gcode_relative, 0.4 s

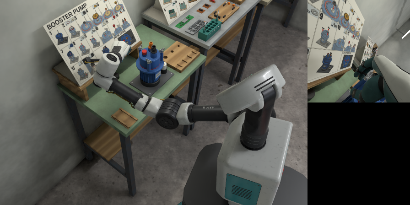R 667 -344 988, 6 -49 -87, 26 -83 49, 26, tips 15 26 124, 24 67 125, 7 67 125, -10 40 66, -21 39 60. Base. Camera 96 511 1898, 27 -57 -77, -90 -43 0

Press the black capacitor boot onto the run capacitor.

G91 G1 X7.2 Y10.3 Z-48.8 A10.3 B-9.9 C-6.1 S48.8
M100 (index) 0.1 4.0 0.1
M100 (middle) 0.1 4.3 0.1
